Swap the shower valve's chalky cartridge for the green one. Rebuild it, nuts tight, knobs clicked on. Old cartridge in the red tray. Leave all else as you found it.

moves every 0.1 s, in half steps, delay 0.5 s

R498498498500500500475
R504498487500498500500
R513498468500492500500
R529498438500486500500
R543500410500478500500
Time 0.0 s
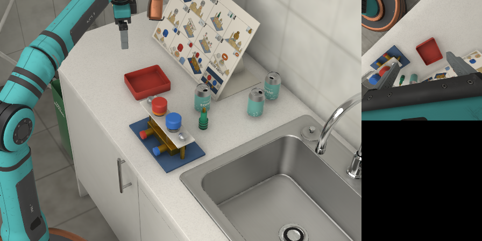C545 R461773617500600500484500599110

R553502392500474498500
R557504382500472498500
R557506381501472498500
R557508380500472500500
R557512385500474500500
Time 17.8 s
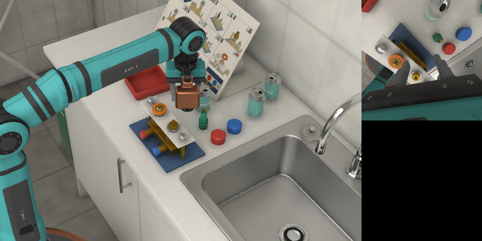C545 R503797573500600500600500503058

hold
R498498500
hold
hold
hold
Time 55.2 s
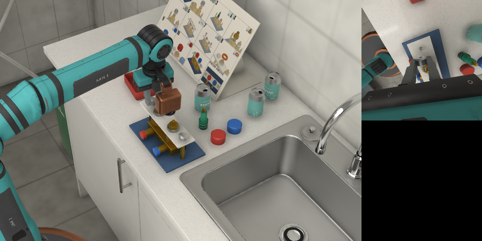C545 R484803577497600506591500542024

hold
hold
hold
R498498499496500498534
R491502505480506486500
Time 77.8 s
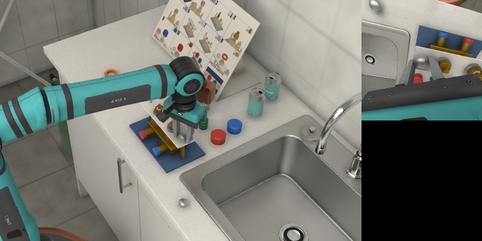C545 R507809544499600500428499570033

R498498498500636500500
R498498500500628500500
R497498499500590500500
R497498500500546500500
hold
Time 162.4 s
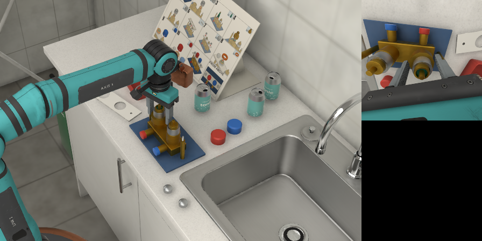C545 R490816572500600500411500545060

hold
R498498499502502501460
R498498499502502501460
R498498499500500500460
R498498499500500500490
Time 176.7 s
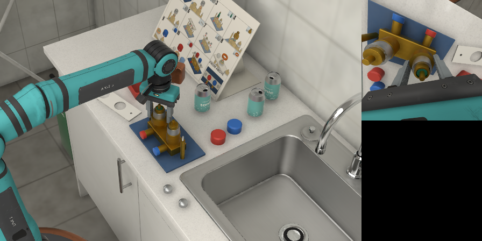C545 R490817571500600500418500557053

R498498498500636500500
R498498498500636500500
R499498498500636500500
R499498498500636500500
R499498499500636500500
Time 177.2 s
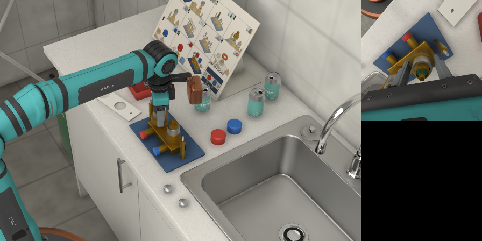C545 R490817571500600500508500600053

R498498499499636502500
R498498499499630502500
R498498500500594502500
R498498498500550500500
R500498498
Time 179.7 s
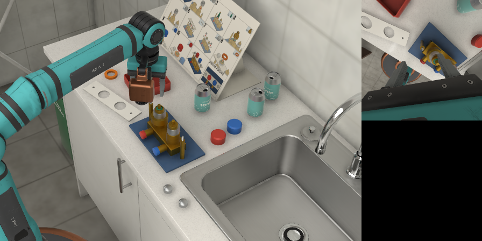C545 R476800583500600499600500501072

R428576561502444501500
R447564542502468501500
R468544525501488501500
R484524510
hold
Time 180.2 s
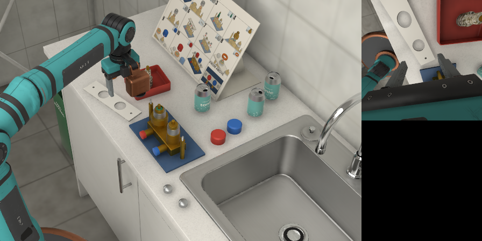C545 R456816602501600499578500563072

hold
hold
hold
hold
hold
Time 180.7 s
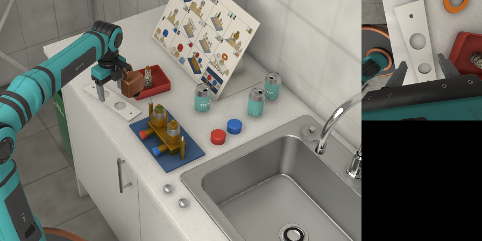C545 R449826608500600500568500573072

R499498496
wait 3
R499508499
R499518499
R499528499
R499530499
R499526499
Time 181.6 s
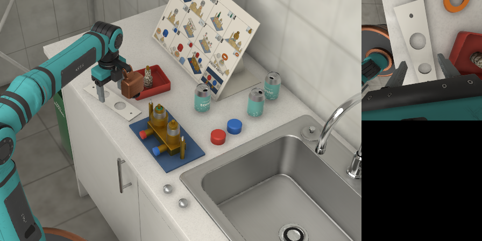C545 R449826608500600500568500573072

R499518496
R499510496
hold
hold
R499496499500500500473
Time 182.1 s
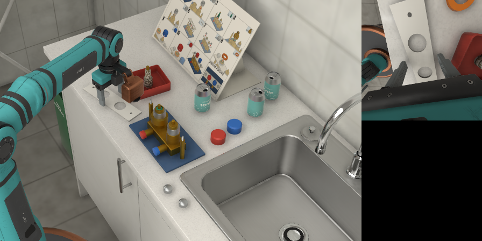C545 R449831608500600500568500573072

hold
hold
R499498499
hold
hold
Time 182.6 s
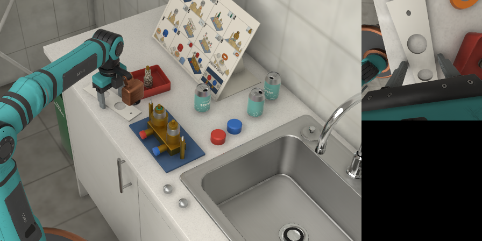C545 R449833608500600500568500573071

R499484499
R499468496500494500500
R503438480500460500500
R510416461500422500500
R523406443502392499500
R531410432502386499500
R543422428500386500500
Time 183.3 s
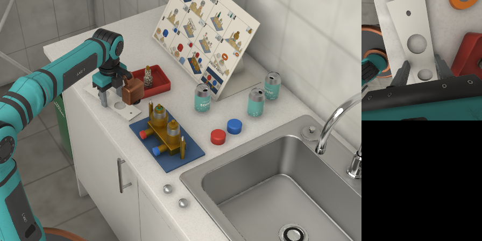C545 R449831608500600500568500573057

R549428425500388500500
R555436427500388498500
R558438426500390498500
R562442428499390497500
R566448429498392499500
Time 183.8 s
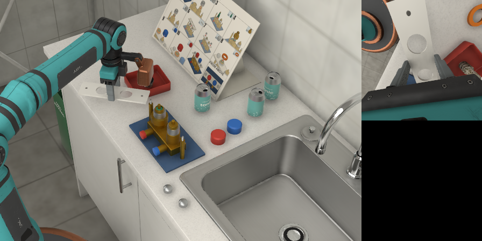C545 R454813597500600501502499600057

R568454432498392499500
R572458434500394500500
R576464436499394498500
R582474438499394498500
R586488443500392498500
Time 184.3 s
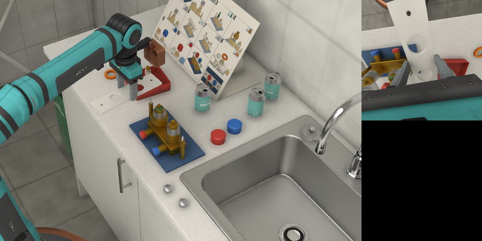C545 R468800581500600500426500568057

R586504450500394500500
R567524467498408500500
R544534482498430500500
R517526494499460497500
hold
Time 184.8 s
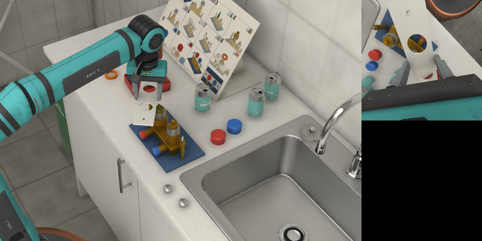C545 R485793567500600501400500492057

R498500499
hold
hold
hold
R497510501
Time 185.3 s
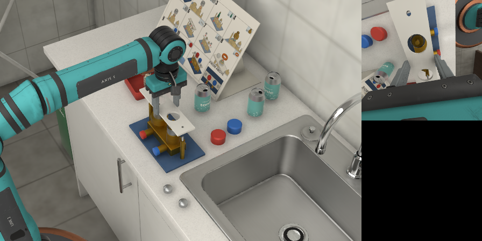C545 R495798563500600500415500447057

R499524502
R499536502
R498540499
R497542498
R497542498
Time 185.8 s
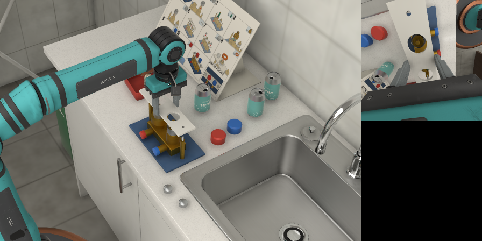C545 R495799563500600500415500447057

R498534499
R498524499
R498512499
hold
hold
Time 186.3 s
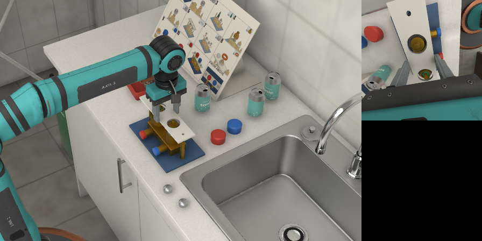C545 R495808563500600500415500447057

R498502499500500500515
hold
hold
hold
R498494499
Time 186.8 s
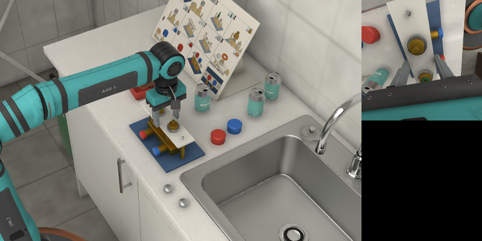C545 R495811563500600500415500447057

R498476499
R499454494
R500428474500492500500
R499418445500482500500
R502434404500472500500
R501462375500468500466
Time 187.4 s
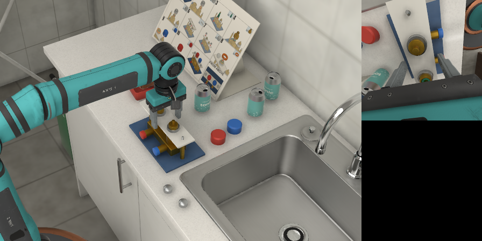C545 R495812563500600500415500447072

R502500356500468500500
R502524352498468499500
R502552360497468500500
R503574371497466500500
R503596394497468500500
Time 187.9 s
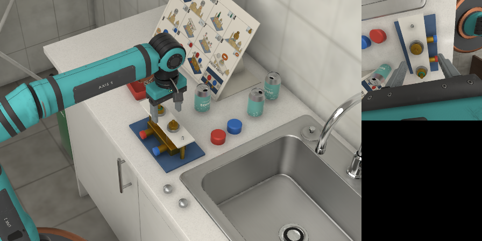C545 R495798553500600501422501437072

R501606418497470500500
R499598450497476500500
R499578472497482499500
R498546489
R498520497
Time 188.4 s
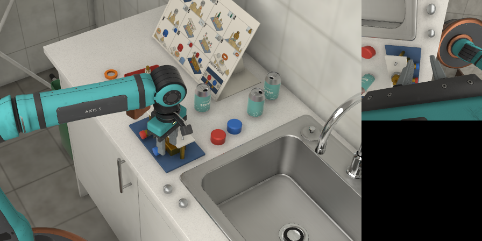C545 R496807523500600501440501420038

hold
hold
hold
R497498499500498500500
hold
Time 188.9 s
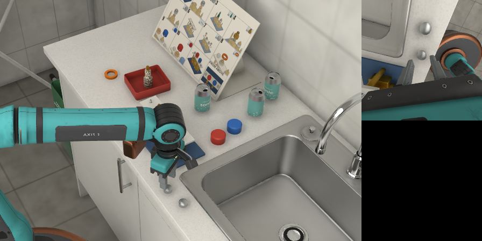C545 R496824513500600500453500412038

R500504500
R500516500
R500528500
R497534499
R497532499
R498526501
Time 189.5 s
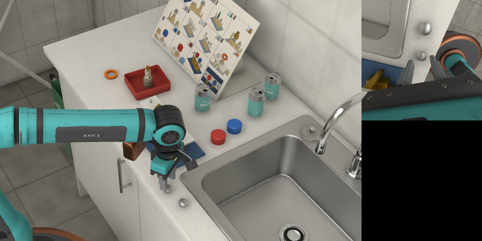C545 R496824513500600500453500411038

R498516501
hold
hold
hold
R499498498500500500475
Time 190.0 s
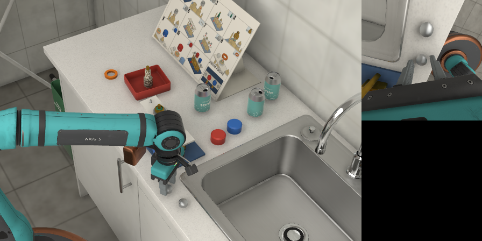C545 R496831513500600500453500411038

hold
hold
hold
hold
hold
hold
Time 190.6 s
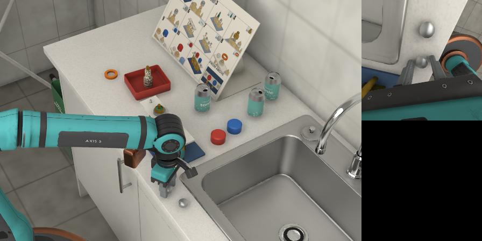C545 R496832514500600500453500411038

hold
hold
hold
hold
R498498501
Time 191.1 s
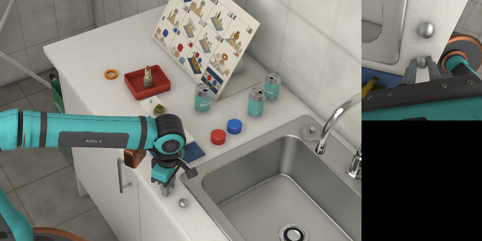C545 R497832514500600500453500412025

hold
R496498502
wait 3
R500484500
R501468502500498500500
R503436510500486500500
R505412522500470500500
R512394543500456500500
R522394565500448500500
R529402583500446500500
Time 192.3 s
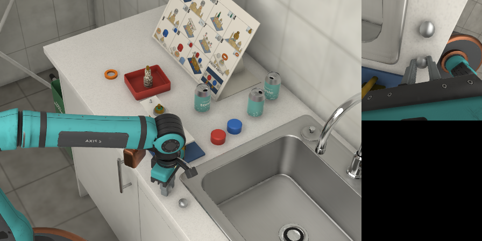C545 R496831514500600500453500411025

R531412595500446500500
R532432602502448500500
R531454600502452500500
R525488578502462500500
R517512551502472500500
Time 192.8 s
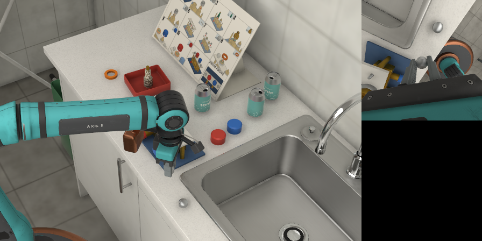C545 R499812522500600500479500402025

R505518523502484500500
hold
hold
hold
hold
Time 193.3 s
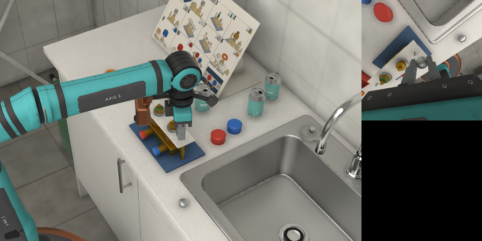C545 R506801542500600500514500401025

R500506500
R500514500
R500522500
R498524498
R498520498
R498516498
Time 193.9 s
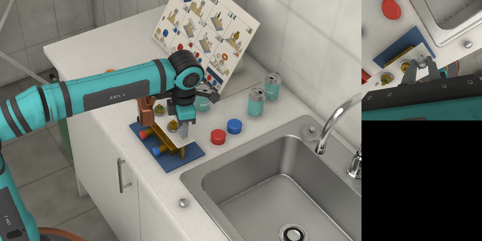C545 R507803544500600500519501402025

hold
hold
R498502500500546500500
R498502500500594500500
R498502500500630500500
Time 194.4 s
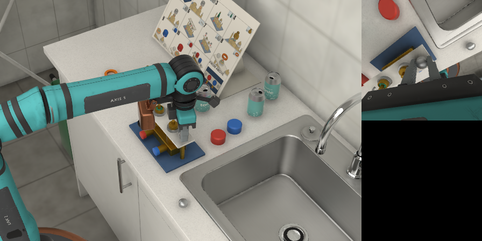C545 R507808544500600500519500402025

R498502500500636500500
R498502500500638500500
R498502501500638500500
R498502501500638500500
R499502502500638500500
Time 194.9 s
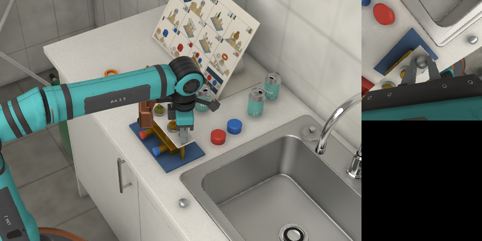C545 R507809544500600500486500401025

R499500502500638500500
R499500502500638500500
R500500502500638500500
R500500502500638500500
R501500502500638500500
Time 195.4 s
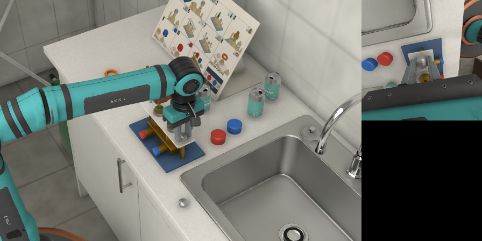C545 R507809543500600500407500462025

R501500502500638500500
R501500501500638500500
R502500501501636498500
R501500503501636498500
R502500500500638498500
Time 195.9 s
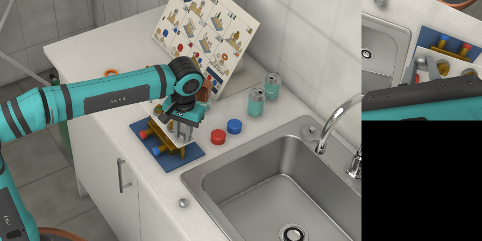C545 R507809543500600500421500562025

R500500500500638500500
R500500500500638498500
R500500500499638498500
R500500500500638500500
R500498500500638500500
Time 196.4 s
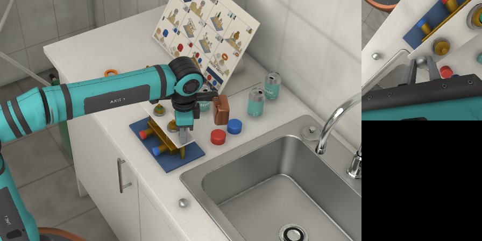C545 R507809544500600500513500599025

R500498500500638500500
R500498500500638500500
R500498500500638500500
R500498500500638500500
R500498500500630500500
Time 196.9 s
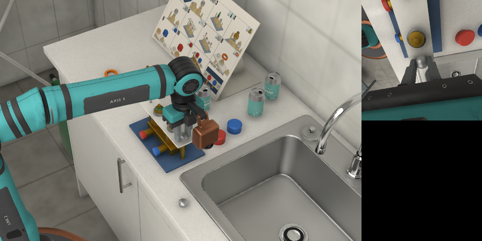C545 R507809544500600500593500538025

R499498498500590500500
R499498499500546500500
hold
hold
hold
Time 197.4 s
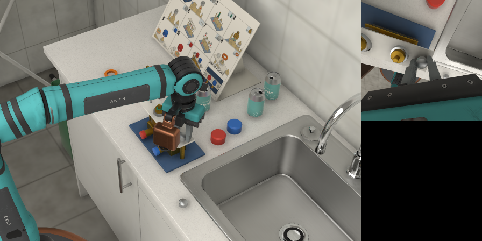C545 R507809544500600500579500438025

R498498499500500500510
R498498499500500500508
hold
hold
R497498500500476500500
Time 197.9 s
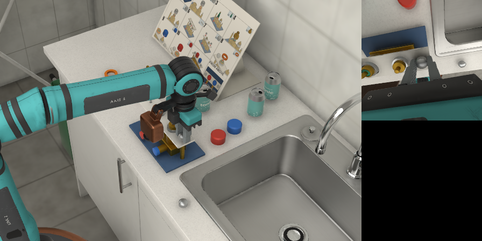C545 R507809544500600500557500418025

R497498500500430500500
R497498500500388500500
R499498499500368500500
R499498498500364500500
R499498498500364500500
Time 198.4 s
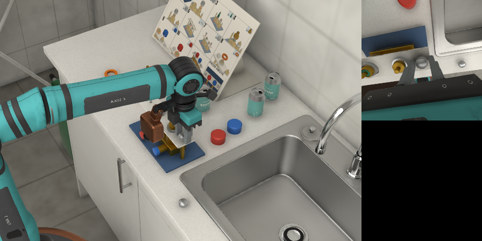C545 R507809544500600500559500419033

R498498500500364500500
R498498500500364498500
R498498500500364498500
R498498499501364498500
R498498499500364500500
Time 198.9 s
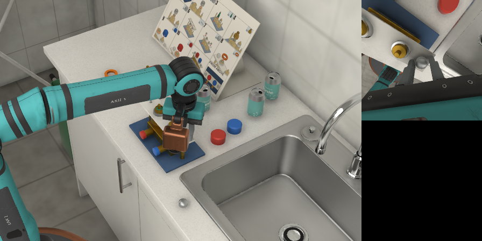C545 R507809544500600500600500500033

R499498499500364500500
R497498499500364500500
R497496499502364499500
R498496498502362500500
R498498498502362500500
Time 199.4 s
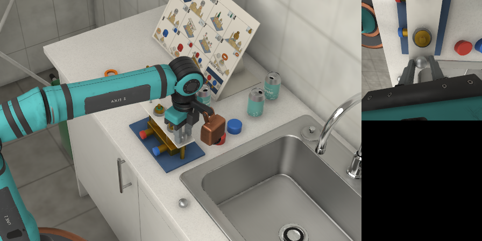C545 R507809544500600500550500586033

R498498499500364500500
R498498499500364500500
R499498499501364499500
R499498498502364499500
R497498499500364500500
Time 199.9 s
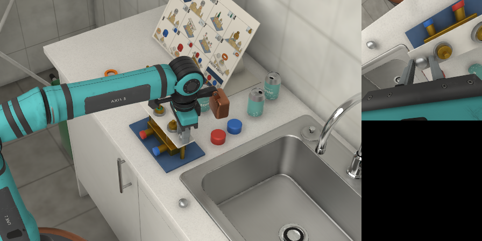C545 R507809544500600500450500586033

R498498500500364500500
R498498500500388500500
R498498500500434500500
hold
R498498499499496502500
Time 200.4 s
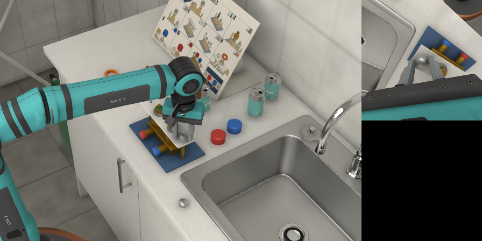C545 R507809544501600500400501500033

R498498499499500502467
hold
hold
hold
R500498500501526498500
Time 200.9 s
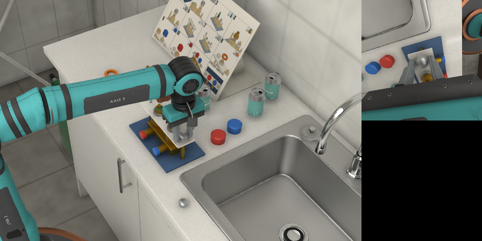C545 R507809544500600500412500452033

R500498500501570498500
R500498500501612498500
R500498500501632498500
R500498500500636498500
R500498500500638498500
R500498500500638498500
